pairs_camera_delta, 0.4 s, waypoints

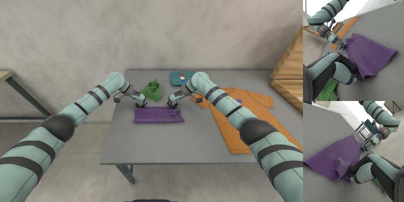R 121 34 648, -2 69 72, -100 -3 -1, 0, tips 13 30 105, 18 43 106, 3 43 106. L -61 33 650, 2 69 73, -100 3 0, 7, tips 12 -28 104, 18 -50 105, 4 -46 105. Base. Head 0 35. Camera 507, 0 -69 -72

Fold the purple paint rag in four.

R: position x=-1 y=+2 z=+2 rotation rx=+0.0 ry=+0.0 rz=-0.1 thumb thumb_x=+1 thumb_y=+13 thumb_z=-5 index index_x=-2 index_y=-10 index_z=-4 middle middle_x=+1 middle_y=-7 middle_z=-3 | L: position x=+1 y=+1 z=+1 grip=-7 thumb thumb_x=+0 thumb_y=-5 thumb_z=+1 index index_x=+0 index_y=+8 index_z=+0 middle middle_x=+0 middle_y=+8 middle_z=+0 | base forward=+0 left=+0 turn_left=+0.0 | head pan=+0.1 tilt=+0.0
